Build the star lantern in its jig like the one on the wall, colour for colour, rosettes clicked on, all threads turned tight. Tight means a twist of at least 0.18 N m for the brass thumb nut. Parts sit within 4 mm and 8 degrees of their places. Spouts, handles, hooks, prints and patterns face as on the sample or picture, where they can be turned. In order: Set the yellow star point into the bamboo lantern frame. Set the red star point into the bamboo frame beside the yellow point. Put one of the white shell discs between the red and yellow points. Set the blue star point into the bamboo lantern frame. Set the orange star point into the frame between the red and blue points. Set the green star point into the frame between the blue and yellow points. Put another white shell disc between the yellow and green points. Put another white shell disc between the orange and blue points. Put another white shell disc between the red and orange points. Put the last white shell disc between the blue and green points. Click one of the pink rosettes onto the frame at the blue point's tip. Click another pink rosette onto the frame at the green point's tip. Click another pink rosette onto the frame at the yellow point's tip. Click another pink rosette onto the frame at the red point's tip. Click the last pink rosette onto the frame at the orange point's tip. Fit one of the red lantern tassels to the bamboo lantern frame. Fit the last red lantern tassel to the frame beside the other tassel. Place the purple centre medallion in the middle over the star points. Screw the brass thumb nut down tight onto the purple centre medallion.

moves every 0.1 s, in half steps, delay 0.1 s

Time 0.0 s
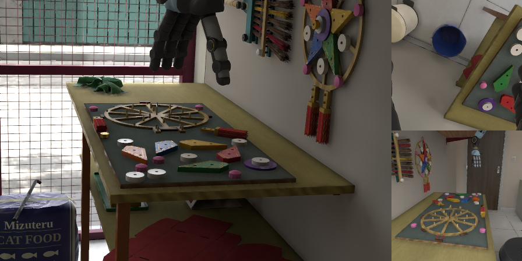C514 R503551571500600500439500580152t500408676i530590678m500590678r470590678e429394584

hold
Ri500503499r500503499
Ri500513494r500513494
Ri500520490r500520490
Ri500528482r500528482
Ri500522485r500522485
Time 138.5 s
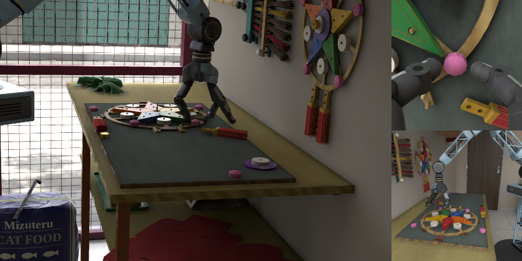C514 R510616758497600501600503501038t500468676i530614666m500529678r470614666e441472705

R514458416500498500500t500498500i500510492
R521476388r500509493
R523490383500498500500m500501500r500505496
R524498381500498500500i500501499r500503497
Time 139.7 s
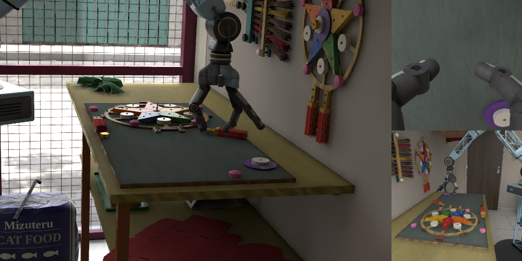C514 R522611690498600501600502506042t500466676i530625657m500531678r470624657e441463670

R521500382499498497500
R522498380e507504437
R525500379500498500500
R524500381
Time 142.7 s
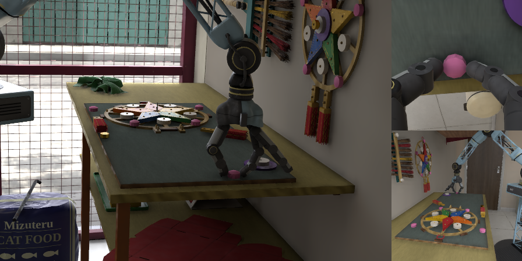C514 R533622635500600500600500509028t500471676i530624657m500522678r470624657e451473643

Rt500515495i500493506m500483494r500493506
Ri500492506m500485495r500492506
R502500501t500513496i500492506r500492506
R502482501i500492506r500492506
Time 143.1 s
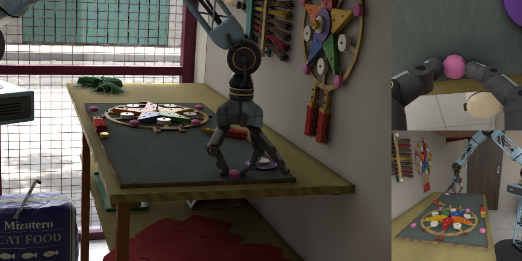C514 R533623635500600500600500509025t500472675i530615665m500520677r470616665e451473643

R501460507t500513496i500492505r500492505
R496438533500496500500i500492505r500492505
R492434565500490500500
R490452594500482500500i500493504m500484494r500493504
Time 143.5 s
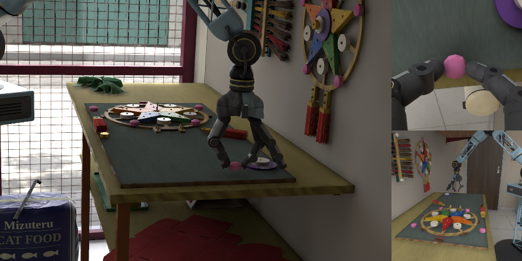C514 R533614639500600500599500511025t500473675i530606671m500521677r470606671e445467646

R485476608500478500500t500508498i500494503m500490497r500494503
R486494617500476500500t500507498m500492497e491490538
R488498618500476500500t500505499i500496502m500495499r500496502
R486498617500478500500i500496501m500494498r500496501
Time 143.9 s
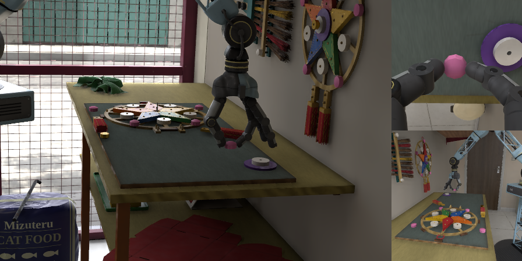C514 R530609661501600500596499526026t500472676i530599674m500521677r470599674e442464655

R486500617502478501500r500497501
R486500617502476501500i500497501r500497501
R485500614499476502500
R486500617500476500500
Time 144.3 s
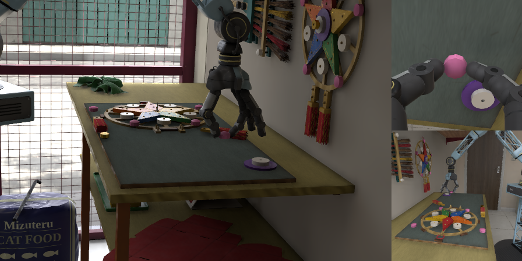C514 R527609684501600500591499542026t500472676i530595676m500522677r470596676e443464664

R487500619502478501500
R487500615502478501500
R487500615500476500500
R486500617500476500500
